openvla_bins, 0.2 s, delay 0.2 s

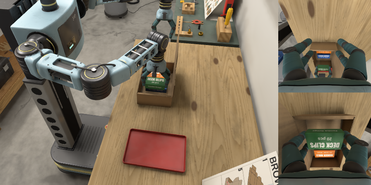R 76 -49 1031, 2 69 73, -99 -10 12, 84, tips 19 -50 131, 19 51 131, -19 50 131, -19 -50 131. L 127 -309 1187, -2 82 57, 99 10 -11, 63, tips 19 40 131, 19 -40 131, -19 -40 131, -19 40 131. Base. Camera 1675, -2 -69 -73

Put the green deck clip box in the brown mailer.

128 141 142 128 128 128 158 128 128 128 128 128 128 128 128 128 128 128 128 128 128 128 128 128 128 145 128 128 128 128 128 128 128 128 128 128 128 128 128 128 128
